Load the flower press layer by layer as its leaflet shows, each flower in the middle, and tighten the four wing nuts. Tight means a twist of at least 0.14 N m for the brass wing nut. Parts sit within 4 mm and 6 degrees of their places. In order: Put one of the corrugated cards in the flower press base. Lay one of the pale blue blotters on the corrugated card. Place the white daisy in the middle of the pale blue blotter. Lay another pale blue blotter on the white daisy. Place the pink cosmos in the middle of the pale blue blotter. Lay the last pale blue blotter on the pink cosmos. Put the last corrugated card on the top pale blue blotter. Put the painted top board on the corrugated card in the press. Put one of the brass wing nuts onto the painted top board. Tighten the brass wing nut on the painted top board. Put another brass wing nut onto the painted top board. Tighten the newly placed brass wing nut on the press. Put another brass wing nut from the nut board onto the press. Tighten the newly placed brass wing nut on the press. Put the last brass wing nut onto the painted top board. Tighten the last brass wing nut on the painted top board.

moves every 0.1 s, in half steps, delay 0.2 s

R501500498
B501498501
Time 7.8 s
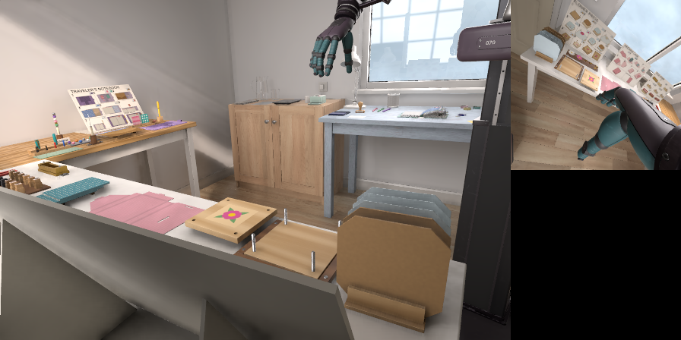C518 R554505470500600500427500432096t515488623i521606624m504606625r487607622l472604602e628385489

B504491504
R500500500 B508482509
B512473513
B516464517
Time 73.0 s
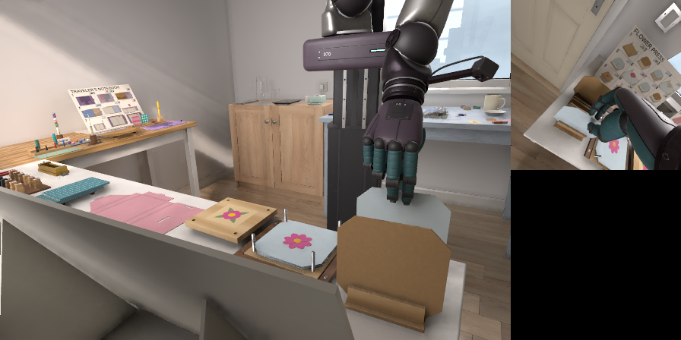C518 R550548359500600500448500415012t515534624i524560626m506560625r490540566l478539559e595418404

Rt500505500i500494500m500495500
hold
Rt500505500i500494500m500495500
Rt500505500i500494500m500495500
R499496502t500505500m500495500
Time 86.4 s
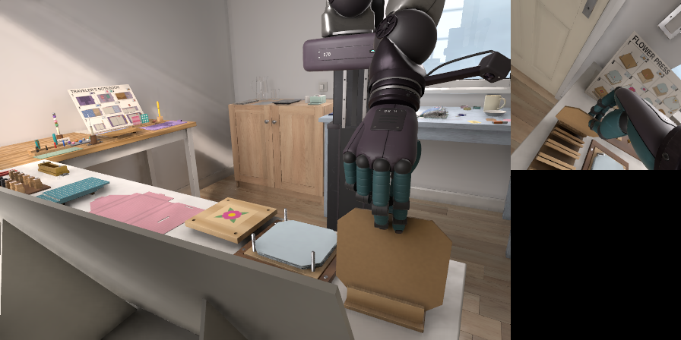C518 R536545336501600499446500416000t515539624i524552626m506553624r490540561l479540555e581421397

R475470560473580454500r500501498l500501498
R472486568469588449500
R471496572470592447500
R475502574472592448500r499501499l500501499e458478506
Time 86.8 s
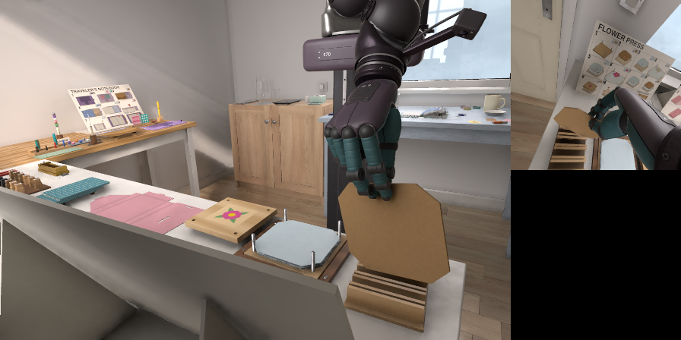C518 R534538342518597482420504440000t515539624i524552625m506553624r491541558l479541552e578412401

R475504574473594446500e448478506
R476508576476594446500e438480507
R477510578476596446500r500501499
R477512578477598444500
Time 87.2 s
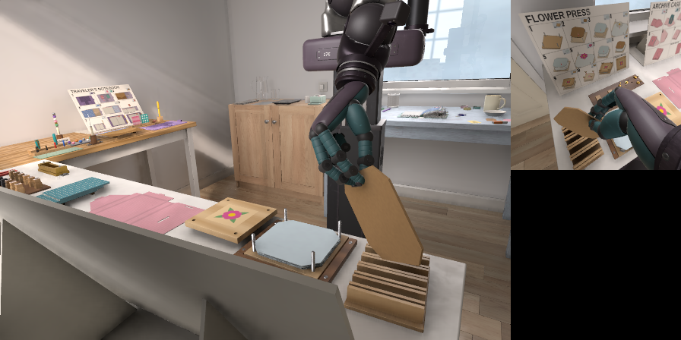C518 R531537353528584453404525486000t515539624i524552625m506553624r490542557l478542551e571408403

R480514578476600446500
R481516576479600445500
R484518576479600448500
R484518576481600449500
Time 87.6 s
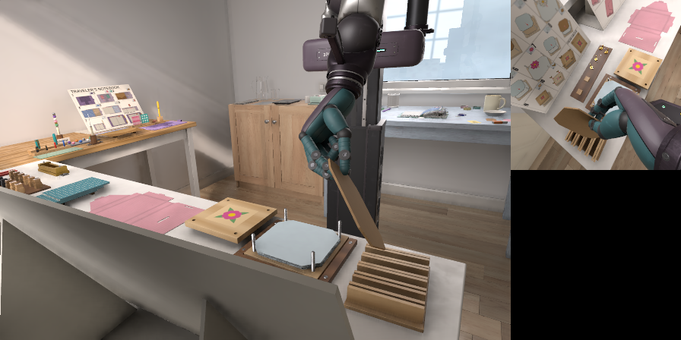C518 R527539365518567428422554532000t515539624i524552625m506553624r490542556l478542551e558405405

R485522574480602451500e399508519
R484524571480604451500e395514521
R488530566480604453500
R487534559482602455500
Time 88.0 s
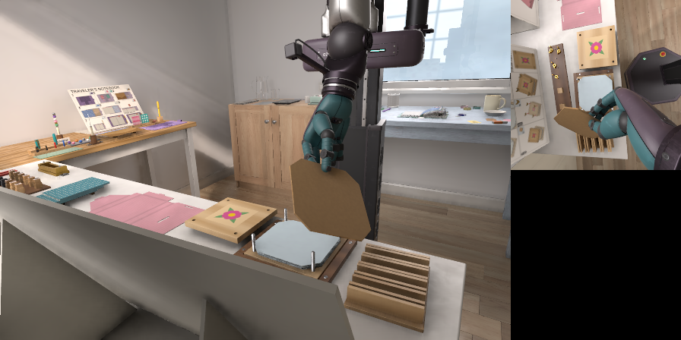C518 R523543378485555418476578557000t515539624i524552625m506553624r490542556l478542551e537405409

R491536549483590460500
R494530534485568471500
R497522519490544482500
hold
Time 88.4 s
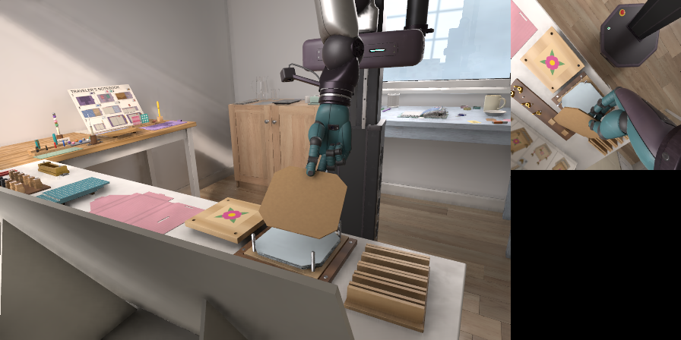C518 R520548386458554427520584550000t515539624i524552625m506553624r490542556l478542551e524410412

hold
hold
hold
R501498503500500500500
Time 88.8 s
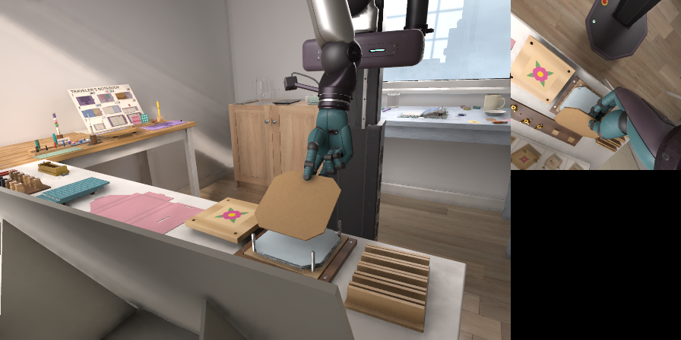C518 R520550387451554432532584544000t515539624i524552625m506553624r490542556l478542551e517413414

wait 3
Rt501513495i498493497r500501500
hold
hold
R499514504498502499500
R499530504496504495500
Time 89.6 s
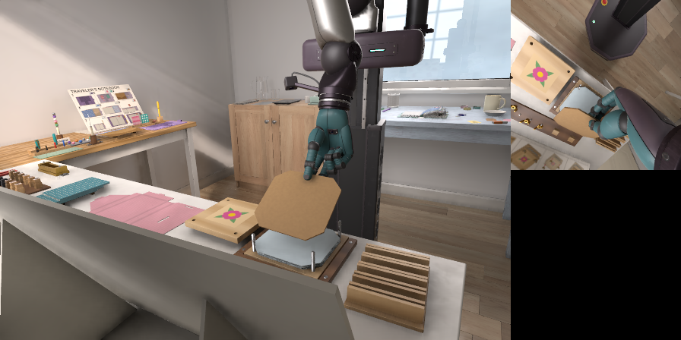C518 R520550387451554432532584544000t514540624i523552625m506553624r490543556l478542551e517413414

R496544502
R495548497496504495500e448562502
R495546497e453560502
R498542499
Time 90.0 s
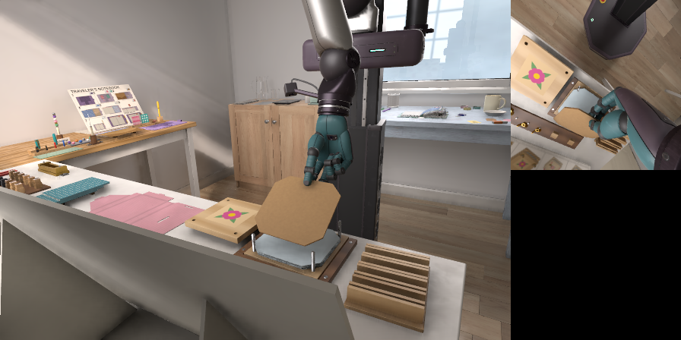C518 R520554387451554432534584543000t514540624i523552625m506553624r490543556l478542551e513418413

R501542506
R506542509
R508542513
R508540513
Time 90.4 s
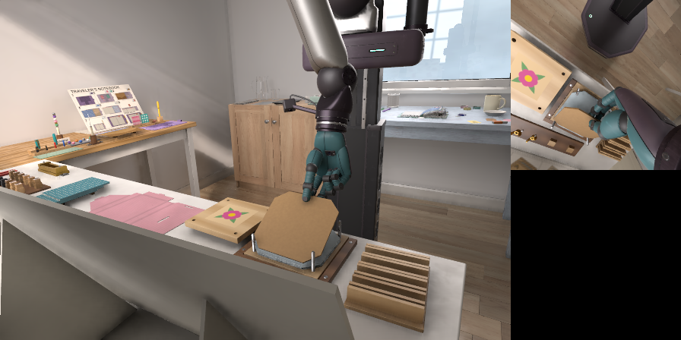C518 R519561387451554432535584542000t514540624i523552625m506553625r490543556l478542551e506427413

R507534512
R503526509
R503516507
hold
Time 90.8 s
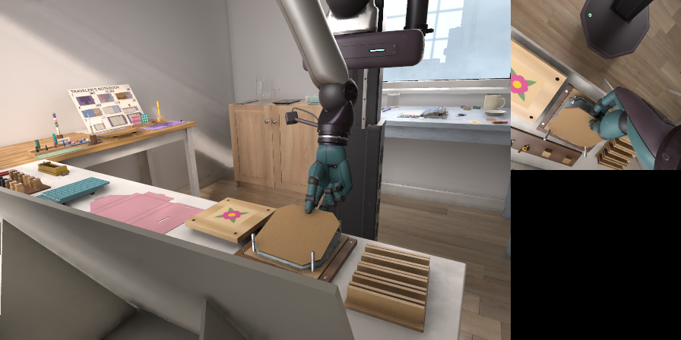C518 R521568388451554432535584542000t514540623i523553625m506554625r490543556l478542551e504436412

Rt501511496
hold
hold
Rt501506499i499496499m500497499
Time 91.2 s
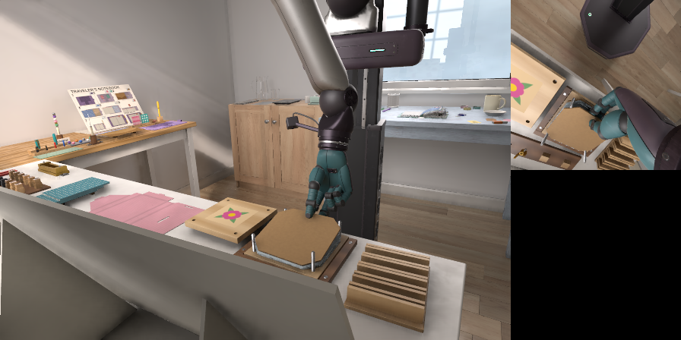C518 R521570389451554432535584542000t514540623i523553626m506554625r490543556l478542551e503439412

Rt500501500i500500501m500499500
Rt500498500i500502500m500502500
Rt500496499i500504499m500504499
Rt500496499i500505499m500504499
Rt500497500i500503500
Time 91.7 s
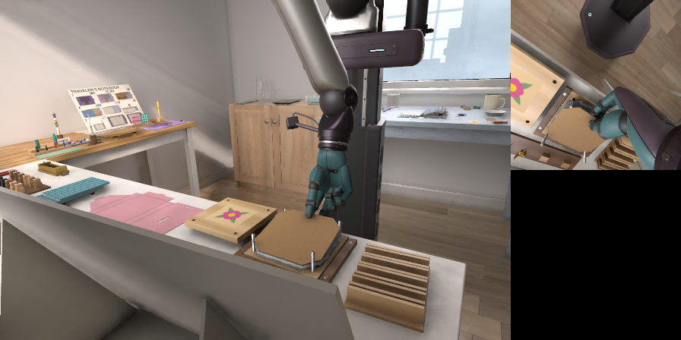C518 R521570389451554432535584542001t514539624i524554627m506556626r490543556l478542551e503439412

Ri500503500r500500503l500500502
Rt501499501r500500504l500499503
R501498503t501499501m500501501r500499504l500499503
R502498504r500496505l501497504
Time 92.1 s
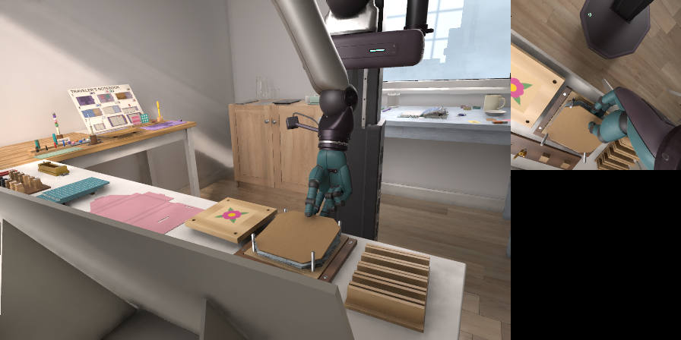C518 R521570389451554432535584542009t514535623i523559626m506559625r490543557l478542552e503438412

R507500512t500499500r500497504
R513500520r500499504l501499503
R517498533r500500502e477518516
R516492542501500498500r500500502l500500502e468514527
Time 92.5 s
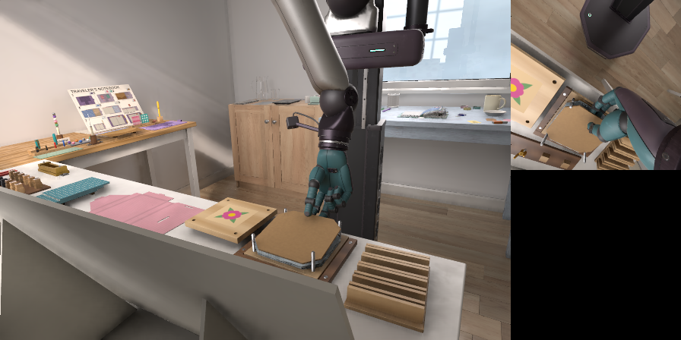C518 R521570389451554432535584542011t515534624i523560626m506560626r490540563l479539557e503439412

R496486550507500497500t500488500i500512500m500512499r500500501
R470478557512498493500t500486501i500514500m500514500l500500501
R436478563518498490500t500488500m500511500
R413484570520498487500
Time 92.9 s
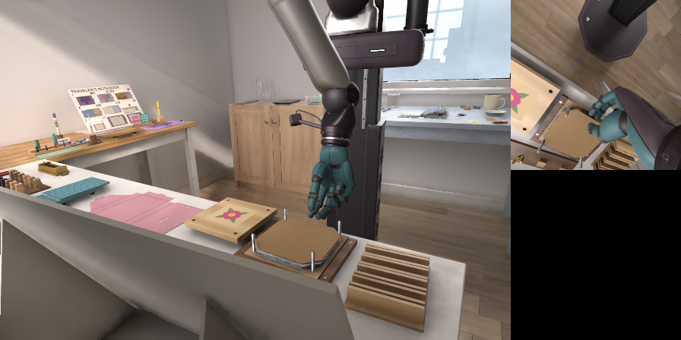C518 R523569395452556432536583543017t515531624i524563626m506563626r490540566l479539559e499440415

R400492575523500487500
R395502575524500485500
R398510571523500487500
R405516564523498487500
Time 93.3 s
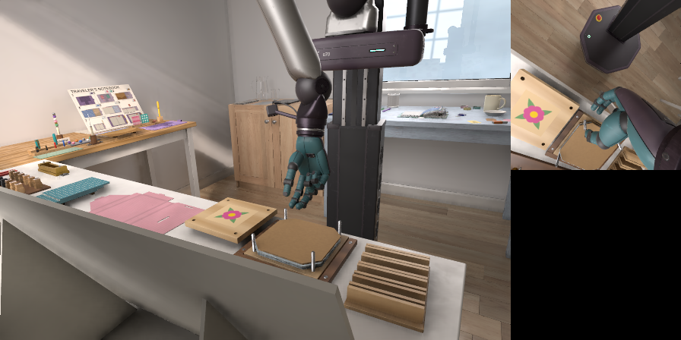C518 R512567407456565438540576552040t515519624i524574626m506574626r490540566l479539559e495430425

R419522550519498489500
R440524530514500493500
R460524510
R474522495
